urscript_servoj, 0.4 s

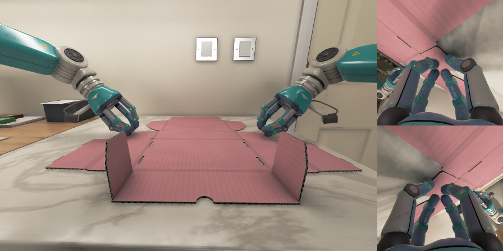R joints 74 38 -53 49 -67 80 106, 608 -152 28, -6 68 -73, -5 73 68, 18, tips 0 -21 127, 11 0 124, 0 10 123, -11 0 124. L joints 85 59 -90 73 -37 55 105, 577 210 27, 6 -67 -74, -7 74 -67, 17, tips 0 20 127, 11 0 123, 0 -11 123, -10 0 123. Torso joints 374. Base. Head 6 15. Camera 171 10 144, 96 10 -26, 10 -99 0
servoj([1.2862, 0.6566, -0.9230, 0.8604, -1.1623, 1.3979, 1.8508]) # right
rq_move(219) # right
set_thumb([0.000, -0.021, 0.127]) # right
set_index([0.011, 0.000, 0.124]) # right
set_middle([0.000, 0.010, 0.123]) # right
set_ring([-0.011, 0.000, 0.124]) # right
servoj([1.4838, 1.0306, -1.5750, 1.2674, -0.6391, 0.9682, 1.8386]) # left
rq_move(221) # left
set_thumb([0.000, 0.020, 0.127]) # left
set_index([0.011, 0.000, 0.123]) # left
set_middle([0.000, -0.011, 0.123]) # left
set_ring([-0.010, 0.000, 0.123]) # left
set_torso([0.374])
set_base([0.000, 0.000, 0.0000])
set_head([0.1031, 0.2610])

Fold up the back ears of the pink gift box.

servoj([1.2743, 0.6538, -0.8791, 0.8585, -1.1049, 1.3988, 1.8331]) # right
rq_move(251) # right
set_thumb([0.000, -0.004, 0.121]) # right
set_middle([0.000, 0.011, 0.123]) # right
servoj([1.4510, 1.0373, -1.5142, 1.2653, -0.5715, 0.9713, 1.7951]) # left
rq_move(250) # left
set_thumb([0.000, 0.005, 0.121]) # left
set_middle([0.000, -0.010, 0.124]) # left
set_ring([-0.011, 0.000, 0.123]) # left
set_base([0.000, 0.000, 0.0005])
